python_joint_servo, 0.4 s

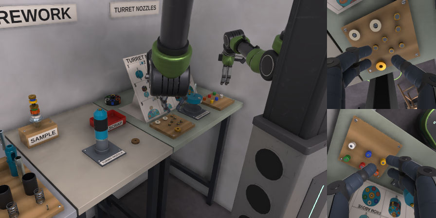R joints 20 5 92 -13 -60 -159, 531 -407 143, 0 0 -100, -79 61 0, 15, tips 0 -16 146, 12 15 146, -12 16 147. L joints -28 11 77 39 -79 101, 468 -59 97, 0 0 -100, -20 -98 0, 30, tips 0 24 145, 12 -23 147, -12 -23 147. Torso joints 787. Base. Camera -340 521 602, 74 -49 -46, -52 -85 6
right.servo_j([0.345, 0.094, 1.611, -0.234, -1.039, -2.777])
right.gripper.move(0.015)
right.move_thumb(0.000, -0.016, 0.146)
right.move_index(0.012, 0.015, 0.146)
right.move_middle(-0.012, 0.016, 0.147)
left.servo_j([-0.484, 0.199, 1.345, 0.678, -1.370, 1.771])
left.gripper.move(0.030)
left.move_thumb(0.000, 0.024, 0.145)
left.move_index(0.012, -0.023, 0.147)
left.move_middle(-0.012, -0.023, 0.147)
torso.move(0.787)
base.move(0.000, 0.000, 0.000)

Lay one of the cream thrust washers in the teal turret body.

right.move_index(0.012, 0.016, 0.146)
right.move_middle(-0.012, 0.017, 0.147)
left.servo_j([-0.367, 0.215, 1.230, 0.698, -1.332, 1.667])
left.move_thumb(0.000, 0.024, 0.146)
